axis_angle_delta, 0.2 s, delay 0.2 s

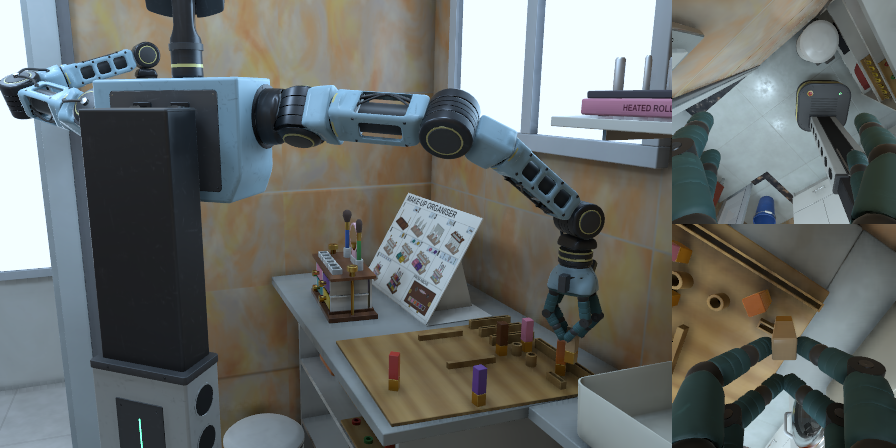R 191 -730 122, 1 0 -100, -39 -92 0, 14, tips 18 -15 130, 19 16 130, -19 5 130, -19 -6 130. L 353 333 451, 0 0 -100, 0 -100 0, 112, tips 19 66 131, 19 -66 131, -19 -66 131, -19 66 131. Base. Camera -952 -696 568, 91 35 -21, 36 -93 -1

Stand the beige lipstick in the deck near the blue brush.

right position: 4.6 7.9 8.4; rotation: -0.10 0.02 -0.99 3.6; gripper: 0.0; thumb: 0.0 0.8 -0.3; index: 0.0 -1.2 -0.4; middle: 0.0 -1.1 -0.5; ring: 0.0 1.1 -0.5
left position: -0.1 0.1 0.0; rotation: -0.75 -0.66 0.02 0.1
base: 0.0 0.0 0.0
